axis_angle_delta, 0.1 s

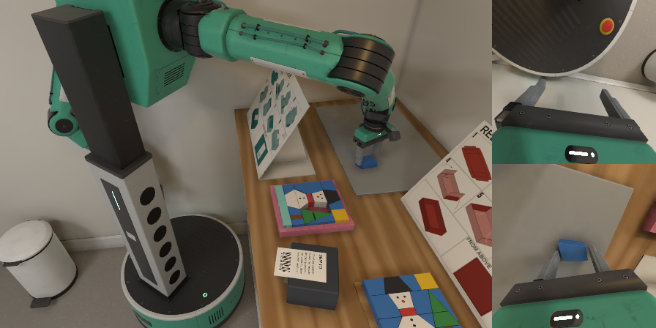R 349 -648 900, -1 0 -100, -88 48 1, 59. L 85 241 467, -1 0 -100, -64 77 0, 110. Base. Camera -564 -813 1593, 63 45 -63, 55 -83 -5

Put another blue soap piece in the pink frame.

right position: 0.0 0.0 0.0; gripper: 4.4
left position: 0.0 0.0 0.0
base: 0.0 0.0 0.0
